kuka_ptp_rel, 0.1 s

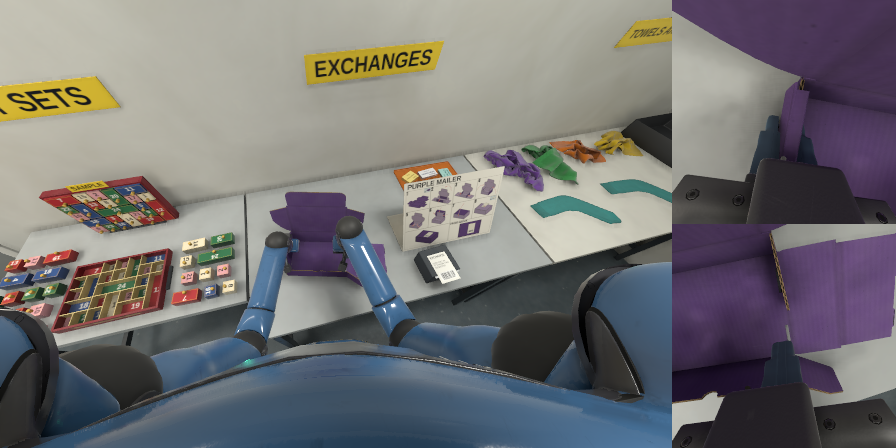R joints -23 6 102 -3 -102 27, 460 -68 109, 12 -1 -99, -8 -100 0, 0. L joints -8 5 84 -1 -66 3, 548 154 23, 40 -3 -92, -9 -100 0, 13. Torso joints 759. Base. Camera 94 -6 873, 55 -4 -83, -7 -100 0

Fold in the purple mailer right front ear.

R: PTP_REL {A1 -1.82, A2 -2.10, A3 2.15, A4 0.35, A5 -0.89, A6 1.90}
L: PTP_REL {A1 0.01, A2 0.04, A3 -0.07, A4 0.01, A5 0.02, A6 -0.01}
L: GRIP(3.5)
